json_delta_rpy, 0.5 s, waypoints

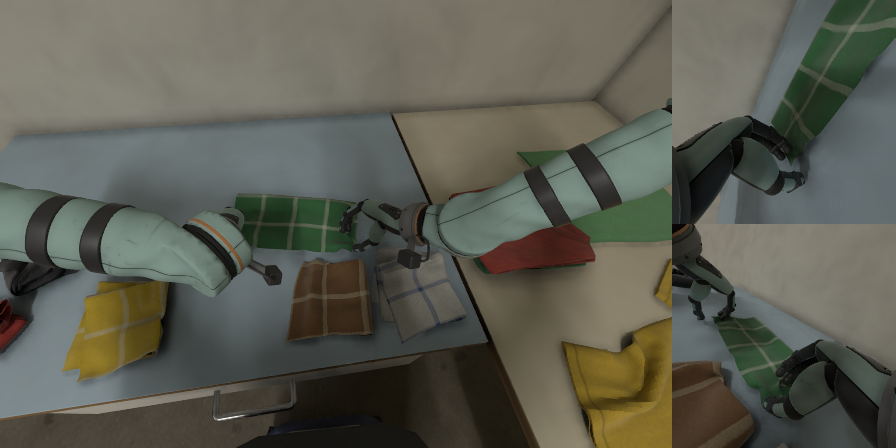R 490 -68 147, -3 49 -87, 89 40 20, 27, tips 12 19 104, 18 59 105, 3 59 105. L 492 146 144, 9 30 -95, -100 4 -8, 27, tips 13 -20 105, 18 -59 106, 3 -59 105. Base. Head -5 38. Camera 227 -8 566, 57 -7 -82, -8 -100 3

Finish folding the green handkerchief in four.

{"right": {"position": {"x": 1.4, "y": -2.4, "z": 17.2}, "rotation": {"roll": -0.1, "pitch": 0.2, "yaw": 0.5}, "grip": 0.36, "thumb": {"thumb_x": 0.0, "thumb_y": -1.3, "thumb_z": 0.1}, "index": {"index_x": 0.0, "index_y": 1.3, "index_z": 0.0}, "middle": {"middle_x": 0.0, "middle_y": 1.5, "middle_z": 0.0}}, "left": {"position": {"x": 0.7, "y": 1.7, "z": 16.0}, "rotation": {"roll": -1.8, "pitch": 1.3, "yaw": -3.2}, "grip": 0.37, "thumb": {"thumb_x": 0.0, "thumb_y": 1.3, "thumb_z": 0.0}, "index": {"index_x": 0.0, "index_y": -1.7, "index_z": 0.0}, "middle": {"middle_x": 0.0, "middle_y": -1.7, "middle_z": 0.0}}, "base": {"forward": -0.1, "left": -0.1, "turn_left": 0.0}}
